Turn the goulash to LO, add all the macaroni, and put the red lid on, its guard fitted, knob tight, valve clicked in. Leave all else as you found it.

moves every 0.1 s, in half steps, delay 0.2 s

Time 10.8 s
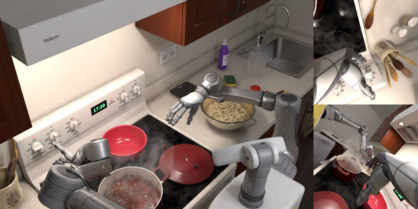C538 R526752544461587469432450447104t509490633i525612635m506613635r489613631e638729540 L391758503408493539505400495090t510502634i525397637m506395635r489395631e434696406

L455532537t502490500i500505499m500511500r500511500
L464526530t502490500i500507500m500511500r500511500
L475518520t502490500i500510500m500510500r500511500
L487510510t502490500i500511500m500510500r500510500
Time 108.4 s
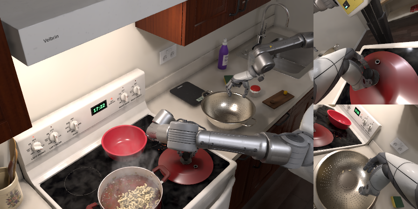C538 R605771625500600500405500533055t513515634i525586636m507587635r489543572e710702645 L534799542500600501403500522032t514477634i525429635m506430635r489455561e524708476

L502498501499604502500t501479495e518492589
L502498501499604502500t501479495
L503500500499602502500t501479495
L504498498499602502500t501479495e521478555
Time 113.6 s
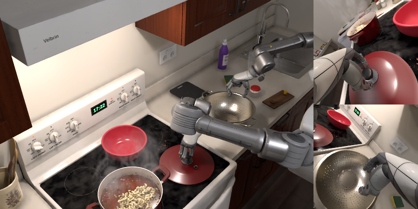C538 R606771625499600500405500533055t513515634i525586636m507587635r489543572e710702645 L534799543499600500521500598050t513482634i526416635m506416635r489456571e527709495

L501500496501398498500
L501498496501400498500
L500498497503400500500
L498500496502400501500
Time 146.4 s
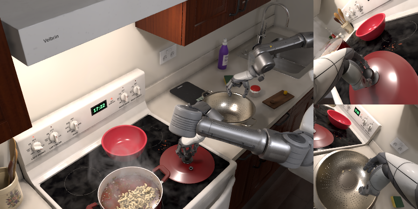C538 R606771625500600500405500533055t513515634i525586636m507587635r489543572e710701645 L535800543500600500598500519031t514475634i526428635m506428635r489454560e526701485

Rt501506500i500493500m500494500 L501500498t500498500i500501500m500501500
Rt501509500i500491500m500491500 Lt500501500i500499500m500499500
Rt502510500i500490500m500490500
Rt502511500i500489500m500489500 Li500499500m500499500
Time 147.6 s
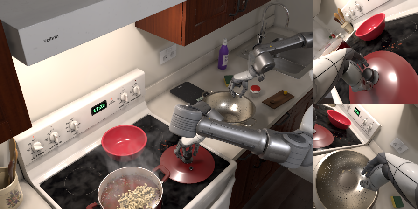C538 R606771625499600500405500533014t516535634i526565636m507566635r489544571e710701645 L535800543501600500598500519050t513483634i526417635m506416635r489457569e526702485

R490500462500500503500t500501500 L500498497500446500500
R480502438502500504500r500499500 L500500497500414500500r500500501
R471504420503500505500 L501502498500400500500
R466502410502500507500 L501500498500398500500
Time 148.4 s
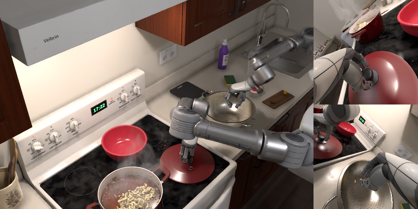C538 R596773598493600502406493533014t516536634i526566635m507566635r489543571e687703645 L535800543500600500523500597049t513482634i526417635m506416635r489457571e526714494

R470504406503500508500 L500500497500400500500
R469504407502500507500 L500500497503400500500
R469504407502500507500 L500500497503400500500
R469506407502500507500 L501500496503398500500
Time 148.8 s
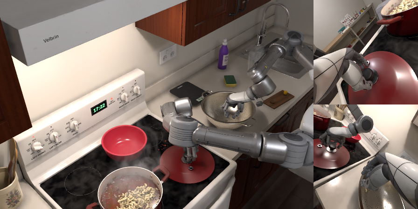C538 R587774576487599504407486533014t516536634i526566635m507566635r489543571e663706640 L535800543499600500441500581049t513482634i526417635m506416635r489457571e524721489

R468510409503500508500 L503498497503398500500
R464516413503498508500 L501498498501400498500e492510430
R460526421503498508500 L501500498500400500500
R456534428503500508500 L504500498502400501500
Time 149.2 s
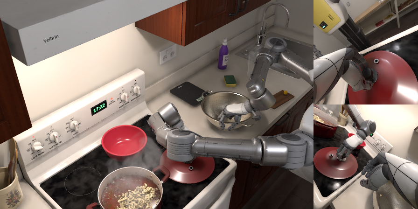C538 R580776559482598506407481532014t516536634i526566635m507566635r489543571e640710627 L534800543500600499403500526049t513482634i526417635m506416635r489457571e522724475

R454542434502500510500 L504498498504400501500
R451550440502500510500 L504496498504398501500
R451554447502500510500 L504498498502398501500
R450558454504500511500 L503498500502400501500
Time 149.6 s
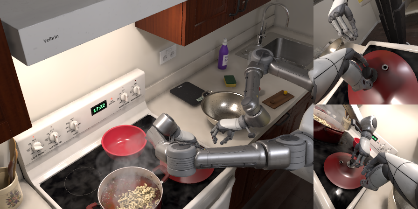C538 R568786544476597508409475532014t516536634i526566635m507566635r489543571e625719613 L534800543500600498413499451049t513482634i526417635m506416635r489457571e523723455

R450558457504500511500 L504498501503400503500e514454446
R454552461502500510500 L506496500504416501500
R465540470 L506494500504456501500
R477528480500498506500
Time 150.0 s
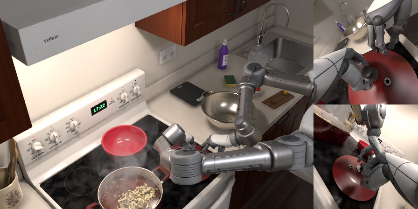C538 R556799533469595511411467531014t516536634i526566635m507566635r489543571e616729600 L534800543501600499470499404049t513482634i526417635m506416635r489457571e526713444

R490514494 L504498501502500501500
R500502500
hold
hold
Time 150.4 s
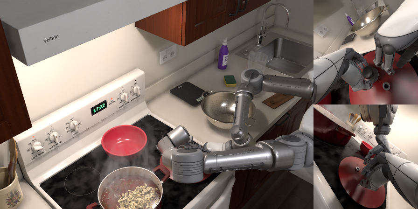C538 R553802531468594511411466530014t516536634i526566635m507566635r489543571e614732597 L534800543500600500472500404049t513482634i526417635m506416635r489457571e526712443

hold
hold
R502498501
hold
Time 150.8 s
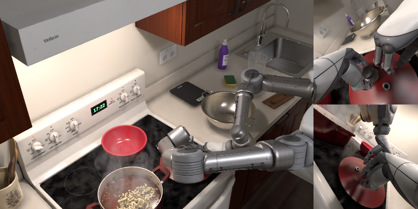C538 R553802531467594511411466530014t516536634i526566635m507566635r489543571e614732597 L534800543500600500472500404049t513482634i526417635m506416635r489457571e526712443

R502498501
hold
hold
hold
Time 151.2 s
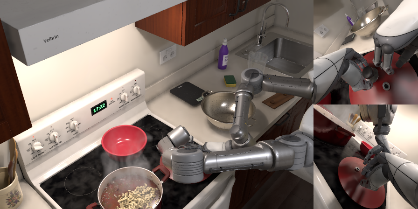C538 R553802531468594511411466530014t516536634i526566635m507566635r489543571e614732597 L534800543500600500472500404049t513482634i526417635m506416635r489457571e526712443

R503502500
R503508500
R503510500
R504510501
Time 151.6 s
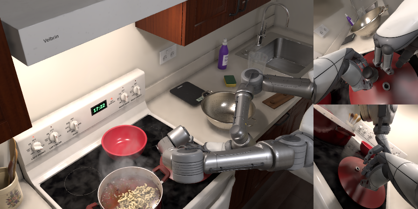C538 R553803531468594511411466530014t516536634i526566635m507566635r489543571e614733597 L534800543500600500472500404049t513482634i526417635m506416635r489457571e526712443

R504510501
R503508500
R503508500
R503508500
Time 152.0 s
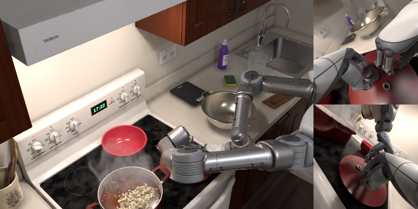C538 R553805531467594511411466530014t516536634i526566635m507566635r489543571e614734596 L534800543500600500472500404049t513482634i526417635m506416635r489457571e526712443

R503508500
R503508500
R503512500
R502514501
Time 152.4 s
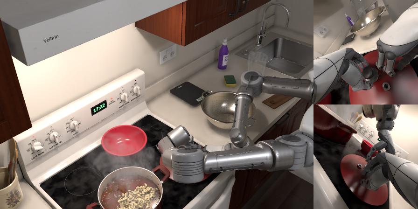C538 R553807531468594511411466530012t516538633i526566635m507566635r489543571e614735596 L534800543500600500472500404049t513482634i526417635m506416635r489457571e526712443

Rt499495502
Rt499492503
Rt498490503
Rt498489503
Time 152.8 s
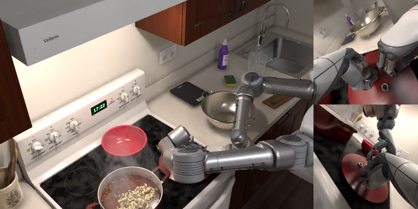C538 R553808531468594511411466530007t517542632i526566635m507566635r489543571e614736596 L534800543500600500472500404049t513482634i526417635m506416635r489457571e526712443

Rt498488503 Lt500499500i500501500m500501500
R500512503t497486503 L502498504500498500500t501496500i500505500m500505500
R500516503t497485503 L501500508t501495500
Rt497484504 L501500508i500505500m501505500
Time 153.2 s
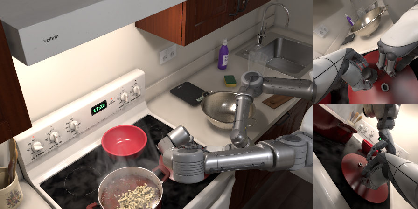C538 R553807531468594511411466530008t517542633i526566635m507566635r489543571e614736596 L534800543500600500472500404047t513481634i526418635m506418635r489457571e526712443

Rt497482504 L502500504t501496500i500505500m501505500
Rt496481504 Lt500501500i500505500m500505500
Rt496480504 Li500505500m500505500
Rt496479504 Li500505500m500501500
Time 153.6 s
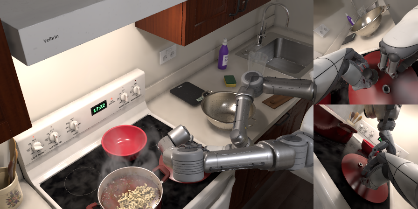C538 R553807531467594511411466530008t517542633i526566635m507566635r489543571e614736596 L534800544500600500473500404037t514478634i526426636m507425636r489457571e526713444

Rt496477504 Lt501485497i499507498m500507497r500500499
Rt496476504 Lt503466490i498515495m499515494r500500497
Rt496475504 Lt506451480i496524491m499523490
Rt495474504 Lt506452479i496524491m499523490r500500497
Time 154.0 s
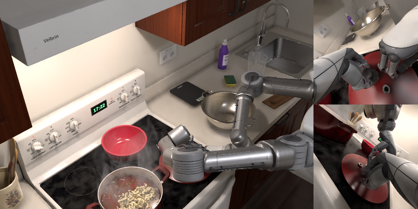C538 R553807531467594511411466530008t517541633i526566635m507566635r489543571e614736596 L534800544500600500473500404033t514476634i526428635m507427635r489457570e526713444

Rt495474504 Lt506452478i496526490m499525489r500500497
Rt495473503 Lt506452478r500500497
Rt495473503 Lt506452478r500500497
R502516504 Lt506452478r500499497
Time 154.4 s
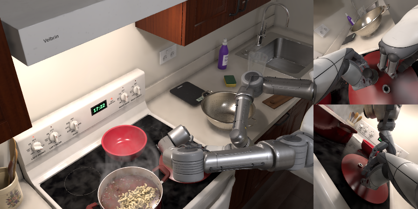C538 R553807531467594510411466530012t516537634i526566635m507566635r489543571e614735596 L534800544500600500473500404031t514475634i525428635m509427635r489457566e526712444

Rt496475502 Lt506452478r500499497
Rt496477502 Lt506452478r500499497
R502518504 L502500501500506500500t506452478r500499498
Rt497482501 L502500501500520500500t506452478
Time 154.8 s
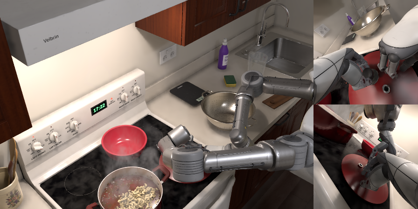C538 R553807531468594510411466530018t515531635i526566635m507566635r489543571e614735596 L534800544500600500473500404031t514475634i525428635m509427635r489455562e526712444

Rt497483501 L502500501500534500500t506452478r500498499
Rt497485501 L502500501500538500500t506452477
Rt498486502 L502500501500538500500t505452478
Rt498487502 L502500501500538500500t505452478
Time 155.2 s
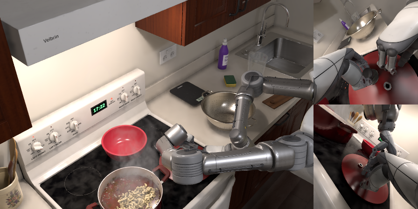C538 R553807531468594510411466531019t515530635i526566635m507566635r489543571e614735596 L534800544500600500451500413031t514475634i525428635m509427635r489453560e525717445

Rt498488502 L502500501500538500500t505452478
Rt498489501 L502500501500538500500t505452478
Rt498490501 L502500501500538500500t505452478
Rt498490501 L501500498500540500500t505452478
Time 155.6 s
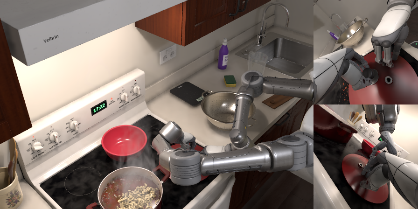C538 R553807531468594510411467531017t515532635i526566635m507566635r489543571e614735596 L534800544500600500430500429031t514475634i525427635m508427635r489453560e524721449

Rt498491502 L501500498500534500500t505452478
Rt498491502 L501500498498520499500t505452478
R500518506t499492502 Lt505452478
Lt505452478
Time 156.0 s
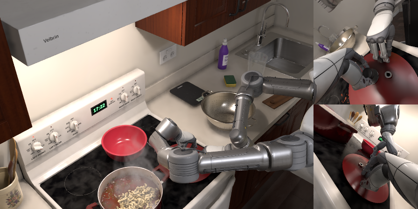C538 R553807531468594510411467531016t516533635i526566635m507566635r489543571e614735596 L534800544500600500418500442031t514475634i525427635m508427635r489453560e523723453

R499518504t499492501 Lt505452478
Rt499492501 Lt505452478
Lt505452478
Rt499493502 L503500497500510500500t505452478
